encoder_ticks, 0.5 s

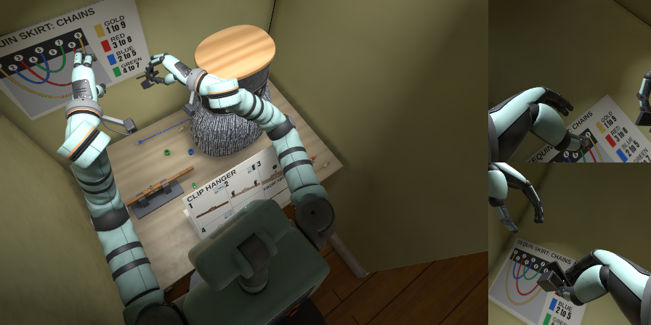R joints 85 40 -19 104 61 -82 80, 621 -57 1248, 56 56 -61, 73 0 68, 7, tips 13 28 104, 17 48 105, 3 47 105. L joints 96 15 5 95 50 -106 51, 618 61 1326, 68 -36 -64, -64 13 -76, 47, tips 12 -9 105, 17 -69 106, 3 -69 105. Torso joints 175. Base. Camera 85 95 1890, 29 -30 -91, -57 -82 9
3017,2508,1837,3227,2736,1119,2955,7,13,28,104,17,48,105,3,47,105,3136,2218,2110,3128,2617,847,2631,47,12,-9,105,17,-69,106,3,-69,105,175,0,0,2048

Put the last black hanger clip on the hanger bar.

3130,2372,1795,3041,2511,1202,3007,0,14,46,98,17,36,100,4,41,102,3146,2218,2126,3095,2644,925,2589,47,12,-9,105,17,-69,106,3,-69,105,175,0,0,2048
